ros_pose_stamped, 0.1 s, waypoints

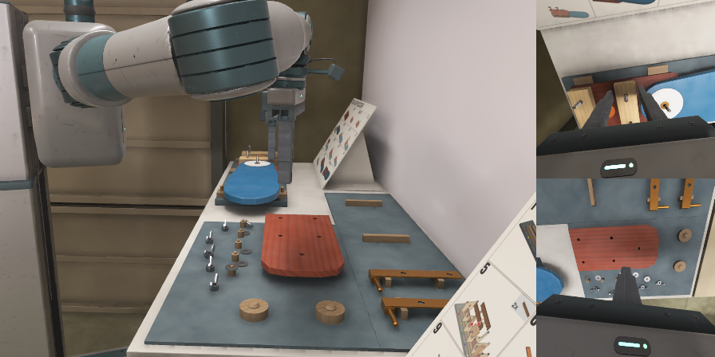R 409 -358 165, 0 1 -100, -53 -85 0, 0. L 647 370 62, 0 0 -100, -35 -94 0, 58. Base. Camera 110 -1104 360, 33 91 -24, 94 -33 2
right_pose: {position: {x: 0.4089, y: -0.3583, z: 0.1646}, orientation: {x: -0.961, y: 0.277, z: 0.003, w: 0.003}}
right_gripper: {position: 0.0000}
left_pose: {position: {x: 0.6466, y: 0.3697, z: 0.0616}, orientation: {x: -0.984, y: 0.180, z: 0.001, w: 0.001}}
left_gripper: {position: 0.0583}
base: {forward: 0.0000, left: 0.0000, turn_left: 0.000}

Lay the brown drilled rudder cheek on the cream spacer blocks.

right_pose: {position: {x: 0.4003, y: -0.4241, z: 0.1148}, orientation: {x: -0.972, y: 0.234, z: -0.001, w: 0.001}}
left_pose: {position: {x: 0.6347, y: 0.3224, z: 0.1093}, orientation: {x: -0.983, y: 0.184, z: 0.000, w: 0.003}}
